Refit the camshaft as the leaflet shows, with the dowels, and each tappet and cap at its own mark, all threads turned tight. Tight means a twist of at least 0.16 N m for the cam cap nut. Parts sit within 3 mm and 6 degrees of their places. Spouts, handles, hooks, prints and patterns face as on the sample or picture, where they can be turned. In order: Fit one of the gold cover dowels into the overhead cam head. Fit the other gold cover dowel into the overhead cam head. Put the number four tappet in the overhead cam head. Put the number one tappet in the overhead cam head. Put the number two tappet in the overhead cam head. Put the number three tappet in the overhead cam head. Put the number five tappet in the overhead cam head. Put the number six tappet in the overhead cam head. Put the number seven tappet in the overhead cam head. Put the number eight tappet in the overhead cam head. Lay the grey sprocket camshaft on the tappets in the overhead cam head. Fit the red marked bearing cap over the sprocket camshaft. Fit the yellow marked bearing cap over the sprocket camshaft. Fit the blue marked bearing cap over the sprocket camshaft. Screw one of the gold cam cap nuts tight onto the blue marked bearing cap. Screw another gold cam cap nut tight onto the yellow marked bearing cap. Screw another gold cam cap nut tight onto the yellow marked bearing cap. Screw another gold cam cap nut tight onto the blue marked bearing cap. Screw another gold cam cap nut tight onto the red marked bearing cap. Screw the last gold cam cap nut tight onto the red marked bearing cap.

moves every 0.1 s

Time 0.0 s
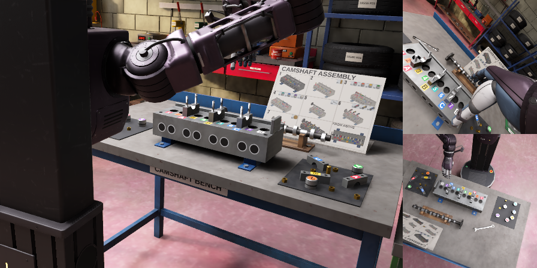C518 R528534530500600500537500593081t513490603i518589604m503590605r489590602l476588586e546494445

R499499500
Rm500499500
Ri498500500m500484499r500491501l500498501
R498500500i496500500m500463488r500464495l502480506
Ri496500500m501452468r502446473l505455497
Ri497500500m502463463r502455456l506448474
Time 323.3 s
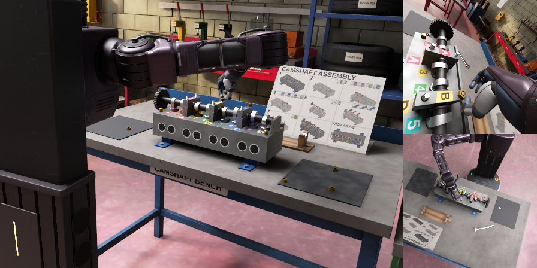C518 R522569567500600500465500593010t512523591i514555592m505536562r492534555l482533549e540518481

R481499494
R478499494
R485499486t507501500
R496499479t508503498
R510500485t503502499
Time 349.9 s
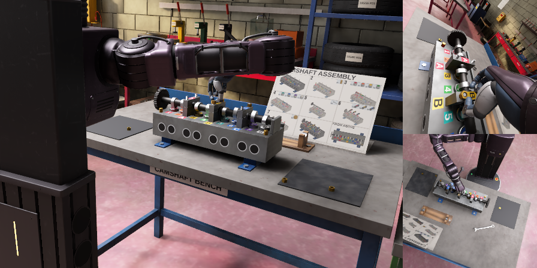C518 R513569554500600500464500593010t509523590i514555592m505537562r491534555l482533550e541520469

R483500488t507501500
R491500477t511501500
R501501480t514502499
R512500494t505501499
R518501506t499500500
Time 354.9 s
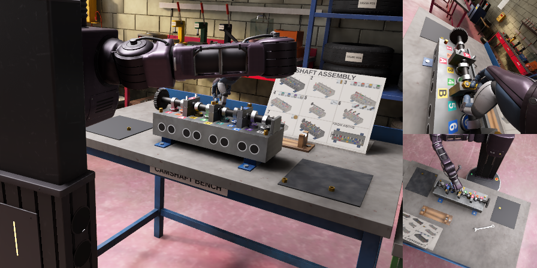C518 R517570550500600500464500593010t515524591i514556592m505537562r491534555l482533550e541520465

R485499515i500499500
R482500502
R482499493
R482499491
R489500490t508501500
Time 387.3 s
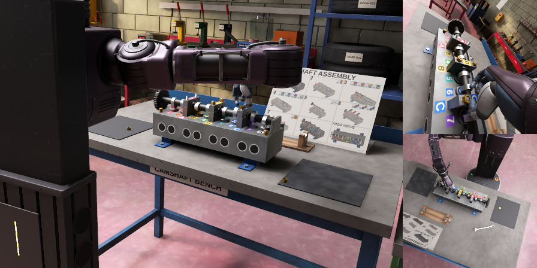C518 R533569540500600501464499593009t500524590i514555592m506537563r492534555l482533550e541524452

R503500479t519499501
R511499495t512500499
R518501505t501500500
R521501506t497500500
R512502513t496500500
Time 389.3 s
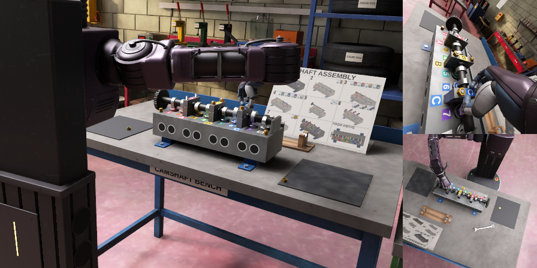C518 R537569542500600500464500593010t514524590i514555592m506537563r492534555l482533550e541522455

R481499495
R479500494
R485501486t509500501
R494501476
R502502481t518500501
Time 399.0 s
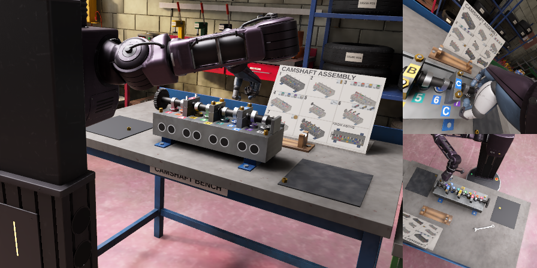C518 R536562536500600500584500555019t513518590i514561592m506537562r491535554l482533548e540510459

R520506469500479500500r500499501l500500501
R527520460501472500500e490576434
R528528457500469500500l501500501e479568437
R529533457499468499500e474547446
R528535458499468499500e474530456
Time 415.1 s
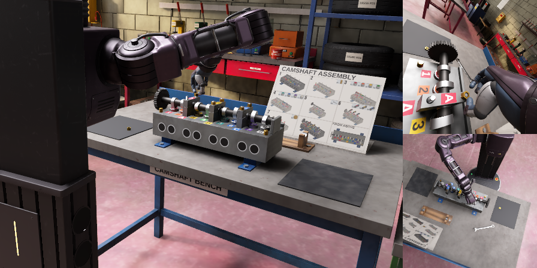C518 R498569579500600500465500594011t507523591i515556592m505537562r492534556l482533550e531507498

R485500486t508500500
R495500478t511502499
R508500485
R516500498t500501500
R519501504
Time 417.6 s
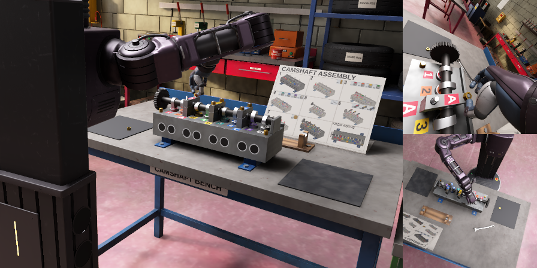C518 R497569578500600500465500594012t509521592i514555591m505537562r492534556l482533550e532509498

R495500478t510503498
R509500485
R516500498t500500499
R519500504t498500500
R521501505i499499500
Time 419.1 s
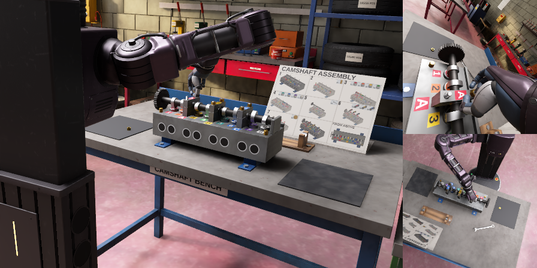C518 R497569574500600500464500593010t516524590i515555592m505537562r492534556l482533550e533508494

R519500503t498500500
R521500505
R512501513
R496500521i500496498
R484500515i500499499
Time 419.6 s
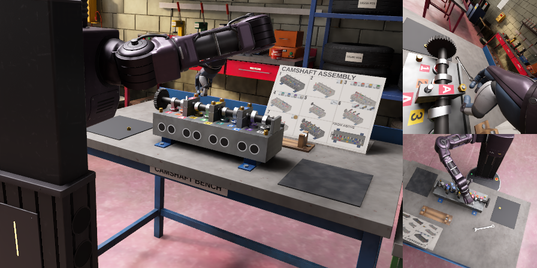C518 R502570580500600500464500593010t514523590i514555591m505537562r492534556l482533550e533510497

R481499501e495492506
R482499492
R482499491
R488499491t508501500
R499499492t508502499
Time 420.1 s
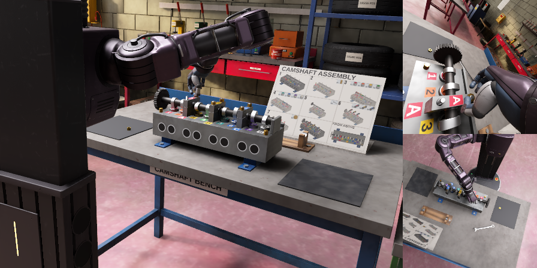C518 R496569577500600500464500593010t514523591i514555591m505537562r492534556l482533550e532507498

R508500496t503501499
R509500500t499500500
R505500501
hold
R498499500
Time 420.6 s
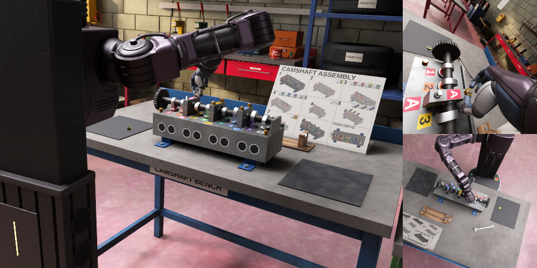C518 R499570577500600500465500593010t515523591i514555591m505537562r492534556l482533550e533508496

hold
hold
R499500500500486500500
R499500500500472500500
R499500500500464500500
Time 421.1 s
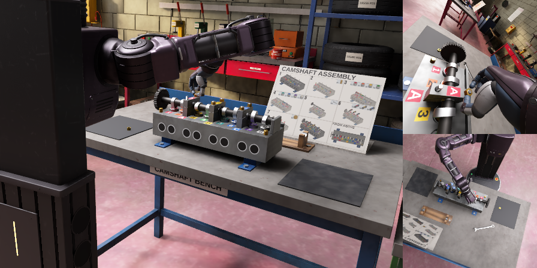C518 R499570577500600500444500583010t514523591i514555591m505537562r492534556l482533550e533512497

R498499500500465500500
R497499500500477500500
hold
R499500499501498500500
hold
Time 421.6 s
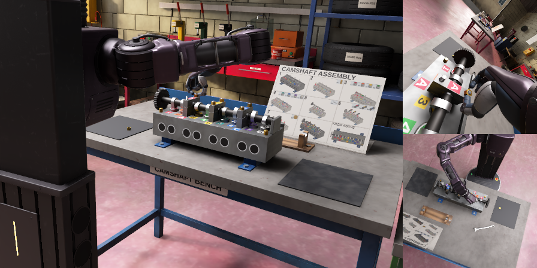C518 R498570577499600500424499565010t514523591i514555591m505537562r492534556l482533550e533518500

hold
hold
Rt500505500i500495500
hold
hold
Rt500497500i501495500
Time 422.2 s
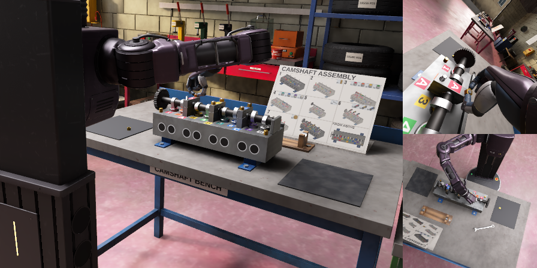C518 R499570577499600500424499565005t514527591i515552592m505536562r492534556l482533550e533518500

Ri500499500
Rt501510494i502489494m500500499r500500499l500500499
R499499499t503522487i505480485m501500497r500500497l501500498
Rt505529479i507475477
R499499499500504500500t504527480m500500497l501500498
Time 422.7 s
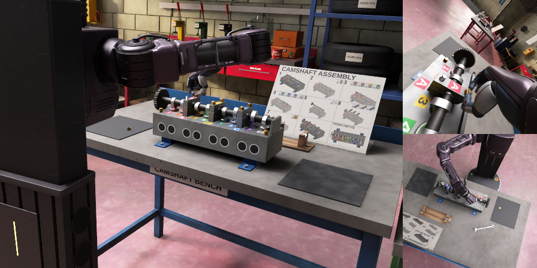C518 R498570577499600500424499565003t515527590i515550591m506537560r492534553l482533548e533518500

R499499499500510500500t505529478i507474476m500500497r500500498l500500498e501491495
R499499500500518499500r500500498
R499500500500524499500m500500497r500500498l500500498
R499500500500528500500r500500498
R500500500500529501500
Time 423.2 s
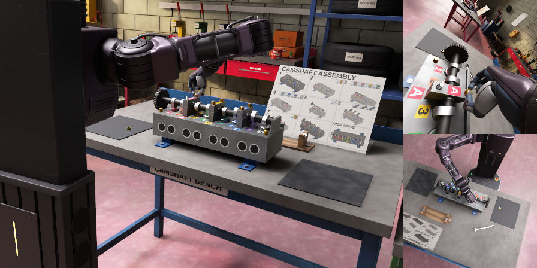C518 R498570577500600500448500585002t512529590i516550592m505537556r492534551l482533545e533512497

R500500500500530500500m500500498r500500498l500501498e497485497
R500500500500530500500
R500500500500526500500
R500500500500519501500m500501499r500501499l500501499
R500500500500513500500
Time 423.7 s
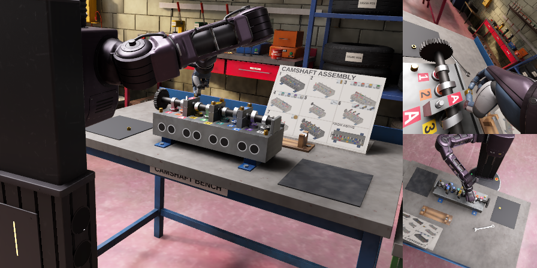C518 R499570577500600500489500599002t512529590i516551592m505537554r492534549l482534543e532506497

R500500500500511500500
R500500500499511500500
R500500500499510500500m500500499r499501499
R500500500500514500500
R500500500500521500500
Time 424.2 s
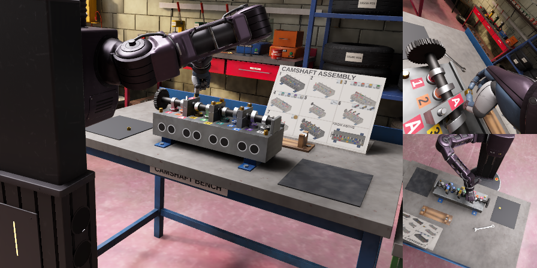C518 R499570577500600500508500600002t512529590i516551592m505538553r492535548l482535543e531505498

R500500500500523500500e494495509
R500499500500519500500
R500500500500514500500
R500500499500511500500
R500500499500510500500
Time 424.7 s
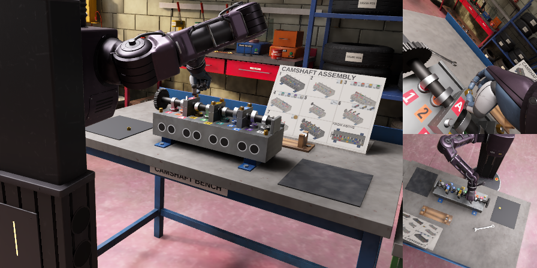C518 R498570577500600500534500594002t512529591i516551592m505537552r491535547l482535543e528504502

R499500500500498500500
hold
hold
hold
hold
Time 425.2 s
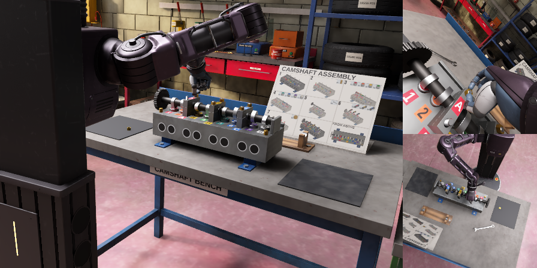C518 R498570577500600501534499594002t512529590i516551592m505537552r491535547l482535543e528504502

R500500500500506500500t509527477r500501499
R501500500499512500500
R501500499499515500500
R501500499500515500500
R500500499500511500500
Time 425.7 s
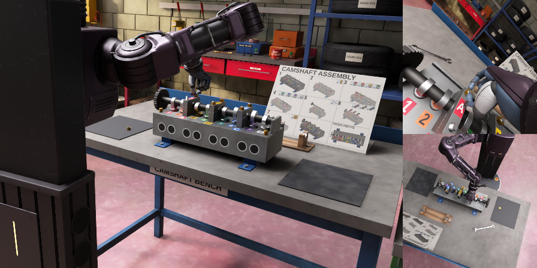C518 R498570577500600500551500586002t512529591i516551592m505537552r491536547l482535543e527504504

hold
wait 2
Rt506516490i503483490
Rt500500499i500499500
Rt500498500i500502500
R500500499t500496500i500505500
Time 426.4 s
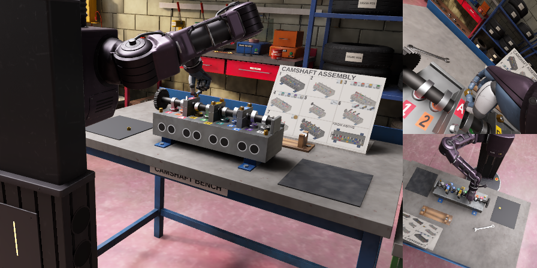C518 R499570576500600500553500585004t512528590i516551592m505537552r491536547l482535543e526503505

Rt500489500i499511500m500499502r500500501l500500501
Rt501488501i498511500m500499506r500497503l501498502
R498498500t502493500i499506499m500499507r500498505l500499504e498496500
R498496500500498500500m500500507r500499503l500499503
R499490500500492500500i500499500r500500502
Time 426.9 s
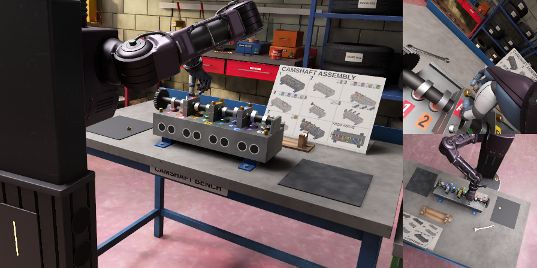C518 R499569577500600500553500585019t513517591i514562591m505536559r492534551l482533546e526502505

R499486499500486500500m500500503r500501503l500500501
R499479499500488500500t500501500l500500501
R497473500m500500501r500501503
R487467503r500500502l501500501
R475467507500499500500l501500501e485479507
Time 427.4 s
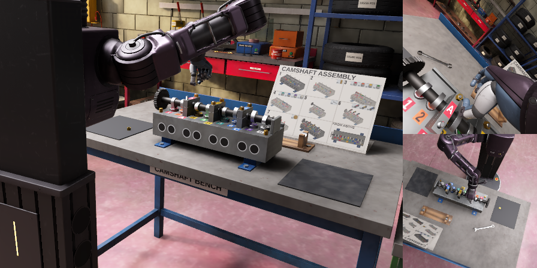C518 R498558577500600500540500591018t514518591i514561592m505536562r492535554l482533548e526498501

R459480512500498500500r500499501l500500501e477482520
R447496516500498500500l500500501e470489532
R441512517500498500500l500500501e466498540
R441521518500498500500e464505541
R443527517500497500500l500500501e462511540
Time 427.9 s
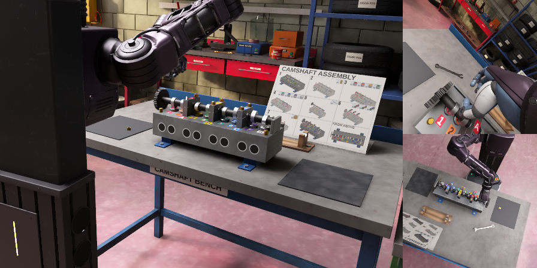C518 R474557585500600499537501593018t514518591i514561592m505536562r492534556l482533549e512494517

R443530516501497500500e460515538
R445533515501497500500e459519535
R447537515e458524533
R452541514500498500500e460529529
R456545512500497500500e464534525
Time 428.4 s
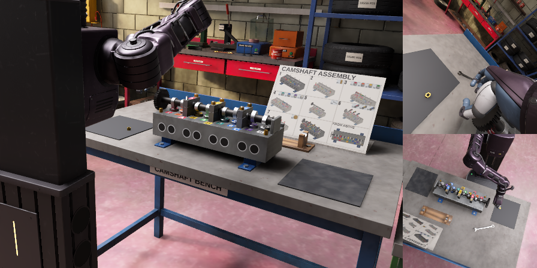C518 R448575593500600499534500594018t514518591i514561592m505536562r492534556l482533550e491504534

R465550510501497500500e474548521
R474551507501498500500e486560515
R485548504e495560508
R493542501501499501500
R498531500501499500500e503540498
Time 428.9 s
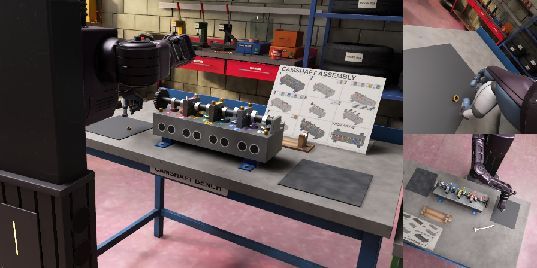C518 R436598596500600500530500595018t514518591i514561592m505536562r492534556l482533550e483529541

R499522499e504533497
R500511499e502521498
hold
hold
R499500499
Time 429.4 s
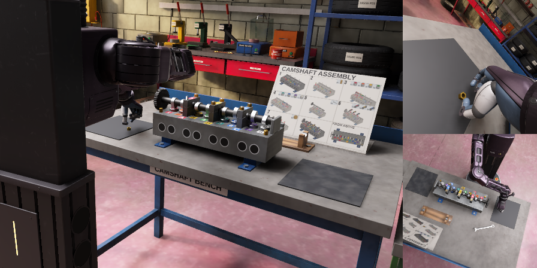C518 R436604596500600500530500595018t514518591i514561592m505536562r492534556l482533550e484538540

hold
hold
R500506499500499500500t501505500i500495500e502509498
R500512499500498500500
R500514499500498500500i500495500
R499512499i500495500e501513497
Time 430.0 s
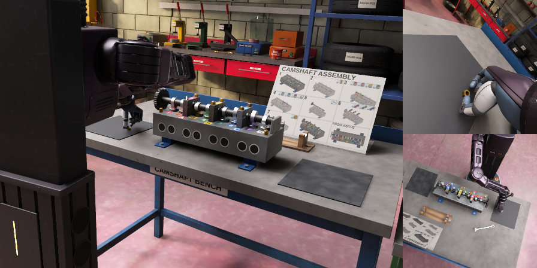C518 R436609596500600500528500596011t514523591i514556592m505536562r492534556l482533550e484542539

R499509500t500501500i501495500
R500506500t500501500i501495500
Rt500503500i501495500
R499501499t500504500i500496500
hold
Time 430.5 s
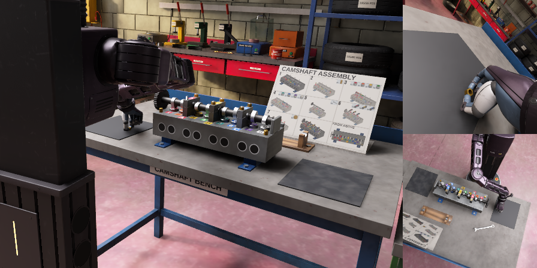C518 R436611596500600500528500596005t514526591i515550592m505536562r492534556l482533550e484545539

Rt500500499i500499499
Rt501502498i501496498m500500499r500500499
Rt500504497i501494497m500500497r500500497l501500498
Rt500506497i501493497
Rt500506498i501493497m500500497
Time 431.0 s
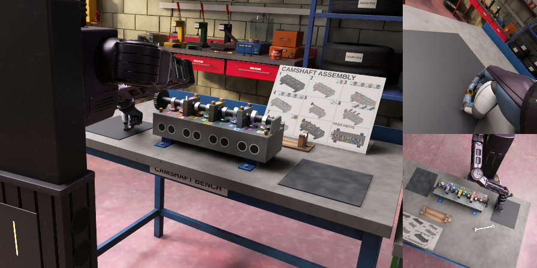C518 R436611596500600500528500596004t514526590i515549591m505536560r492534553l482533548e484545539

R499499499m500500497r500500498l501500498
R499496499t501506498r500500498
R499490499m500500497r500500498l500500498
R500480500500498500500
R500471500500495500500m500500497r500500498l500500498
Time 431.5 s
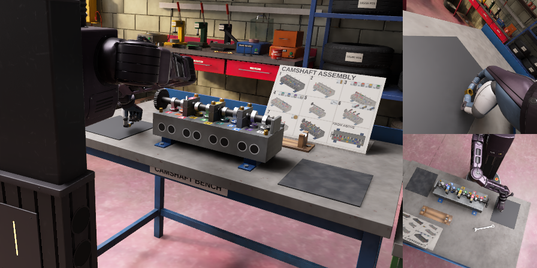C518 R436607596500600500527500596004t515526590i515548592m506536556r492534551l482533546e485543539

R501458499500488500500e517471499
R503447497500480500500e526462495
R510439493500472500500m500501499r500501498l500501499
R518436489500468500500
R529439483500466500500
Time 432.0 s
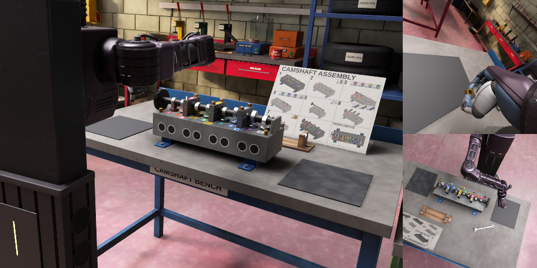C518 R441579593500600500486500599004t515526590i515548592m506537553r492534548l482534544e499526535

R537445478499465500500
R546455472499465500500m500501499r500501499l500501499
R552465469500465501500
R557474467500465501500
R559482466499465500500
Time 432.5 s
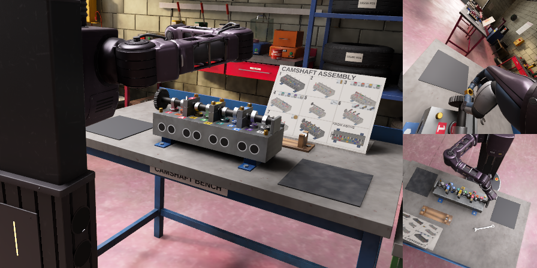C518 R466560579500600501432499574005t515526590i515548592m506538552r492535547l482535543e524518514

R559489466499466500500e531511458
R557495467499467500500
R548506471499473500500
R537516478499480500500
R521522487499489500500
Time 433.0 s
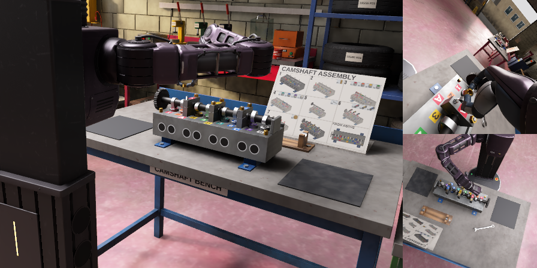C518 R489561565499600501407499537005t515526590i515548592m506538552r492535547l482535543e535525498

R508521494499495499500
R500514499499498499500
R499506500
hold
R499499499
hold
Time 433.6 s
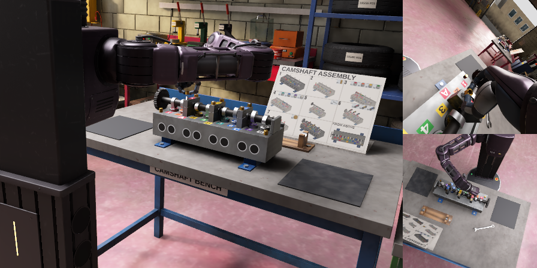C518 R491566565500600500406500534005t515526590i515548592m506538552r492535547l482535543e535528498

R498501499
R499503500
R499505500
R499504500
R498503500
